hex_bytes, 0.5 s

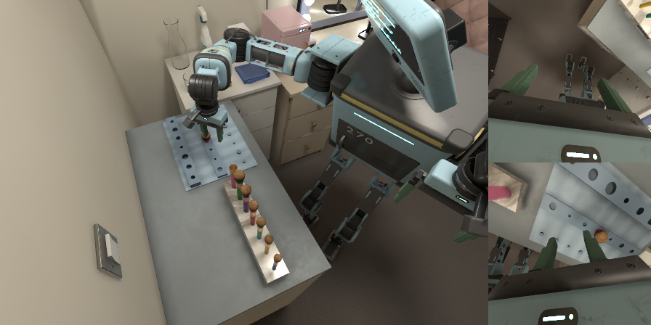R -118 673 591, 1 100 0, -91 1 41, 48. L 361 476 204, 0 100 0, -73 0 69, 110. Base. Camera 818, -1 82 58, 100 1 0

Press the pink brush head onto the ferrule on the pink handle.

535B72A7B7F280D8188FC800800800800800800000800800800
